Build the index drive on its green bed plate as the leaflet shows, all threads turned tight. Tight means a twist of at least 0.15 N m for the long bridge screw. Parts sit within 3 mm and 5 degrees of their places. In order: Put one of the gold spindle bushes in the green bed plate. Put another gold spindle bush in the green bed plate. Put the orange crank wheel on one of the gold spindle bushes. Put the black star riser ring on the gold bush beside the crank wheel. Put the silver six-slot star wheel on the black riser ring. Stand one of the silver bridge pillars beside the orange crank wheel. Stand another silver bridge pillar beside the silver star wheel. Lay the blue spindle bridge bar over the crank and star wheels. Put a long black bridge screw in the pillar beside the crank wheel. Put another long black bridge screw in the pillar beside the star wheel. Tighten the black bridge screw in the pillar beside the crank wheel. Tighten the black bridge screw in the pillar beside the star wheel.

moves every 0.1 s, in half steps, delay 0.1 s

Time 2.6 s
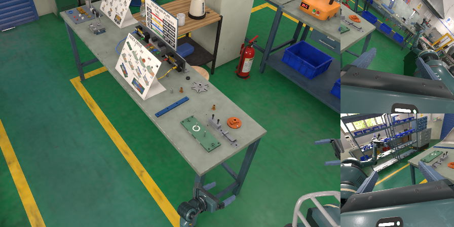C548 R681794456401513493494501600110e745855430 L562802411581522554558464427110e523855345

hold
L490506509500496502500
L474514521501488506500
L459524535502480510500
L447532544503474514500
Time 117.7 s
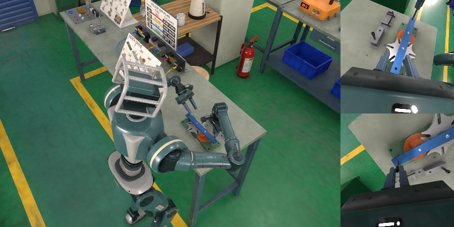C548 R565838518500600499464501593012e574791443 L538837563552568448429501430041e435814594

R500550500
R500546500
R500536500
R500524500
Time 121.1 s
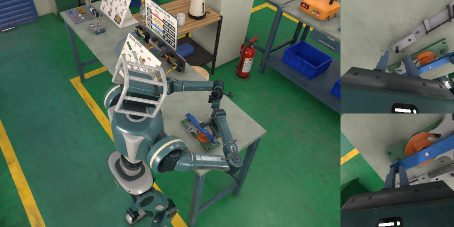C548 R565849517500600499464501593012e573795442 L570841565500600500482500402041e496792571

hold
L500516500500500500487
L500532500500500500483
L500538500
L500532500
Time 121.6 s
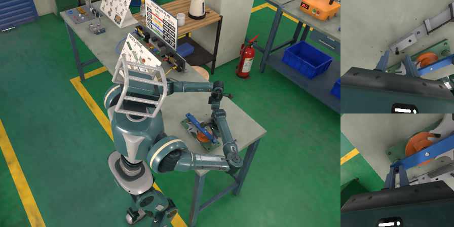C548 R565849517500600499464501593012e573795442 L570845565500600500482500402041e495794570

L500524500
L500514500
hold
hold
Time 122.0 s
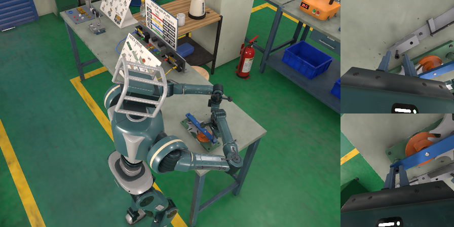C548 R565849517500600499464501593012e573795442 L570850565500600500482500402026e495795570

L500500500500500500476
hold
hold
hold
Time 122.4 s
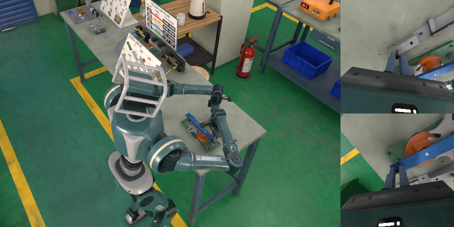C548 R565849517500600499464501593012e573795442 L570850565500600500481500402012e495795570

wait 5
L500498502
hold
hold
hold
L500476500
L498450499
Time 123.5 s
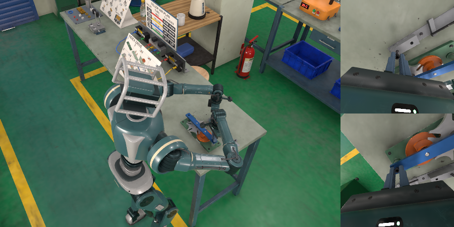C548 R565849517500600499464501593012e573795442 L570849565500600500482500402012e495795570

L494428500498496500500
L482426501499492502500
L455444501500482502500
L429472503500472500500
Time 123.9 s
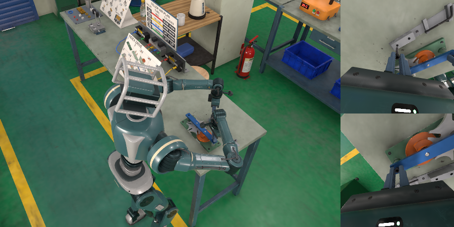C548 R565849517500600499464500593012e573795442 L567835565500600499486499401012e492791576

L415486505500468500500e432514565
L412490504500466500500e430494565
L414492501500466502500e427476564
L414492501499466502500e430470557
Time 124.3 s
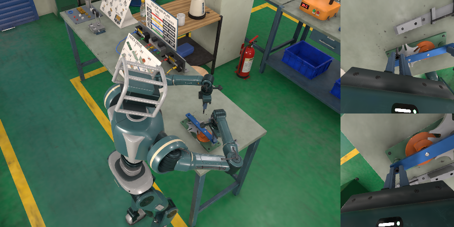C548 R565849517500600499464500593012e573795442 L550831566501600501510501400012e477790590

L420492502499468502500e435478545
L430496501498472500500
L453508502499482502500
L475518500499490502500
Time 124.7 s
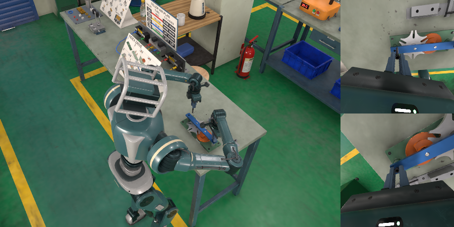C548 R565849517500600499464501593012e573795442 L534830566500600500531500405012e466788597

L492516500
L498510500
hold
L500502500
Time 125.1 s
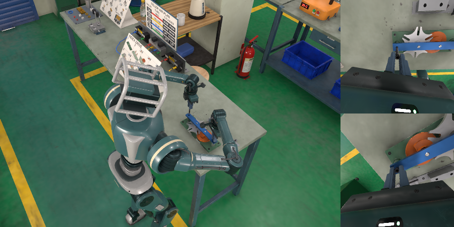C548 R565849517500600499464501593012e573795442 L532833567499600500533500406012e465790597

hold
hold
L500502500
L498506500
L498510500
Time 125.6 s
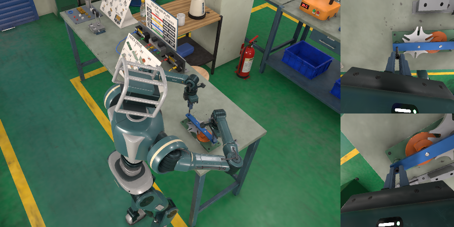C548 R565849517500600499464501593012e573795442 L532833566499600500533500406012e464790597

L500512500
L502512500
L502512500
hold
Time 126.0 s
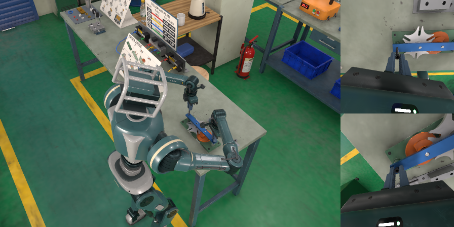C548 R565849517500600499464501593012e573795442 L532836566499600500533500406012e464791597

hold
hold
L500520500
L500540500
L498550500
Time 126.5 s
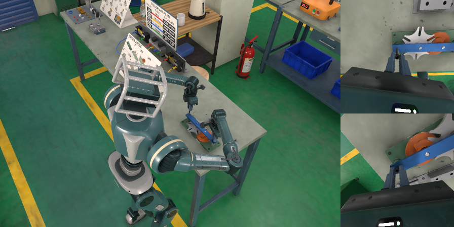C548 R565849517500600499464501593012e573795442 L532839566499600500533500406012e464793597

L500548500
L500538502
L500524502
L500510500
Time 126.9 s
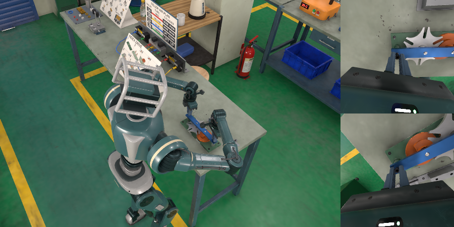C548 R565849517500600499464501593012e573795442 L532848567499600500533500406012e463796596

hold
hold
L500500502500462502500
L499500502500424502500
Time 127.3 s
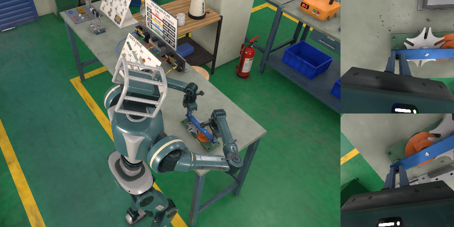C548 R565849517500600499464501593012e573795442 L532849566499600500536500407012e463797596

L499500502502408500500
R500500502500506500500 L498500500502422500500
R502500501500542500500 L500500500500486500500
R502500501500582500500 L502500500500556500500
